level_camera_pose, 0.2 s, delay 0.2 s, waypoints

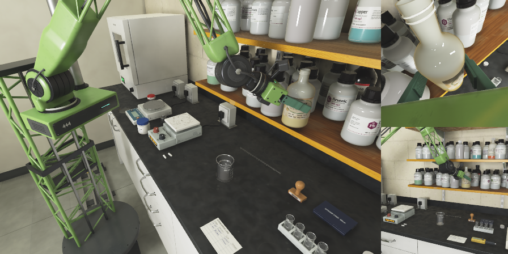R 327 290 616, 89 45 0, 0 0 -100, 72. Base. Camera 673, -2 50 86, 100 4 0
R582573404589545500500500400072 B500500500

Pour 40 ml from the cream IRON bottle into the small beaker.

R559573404589546500500500400065
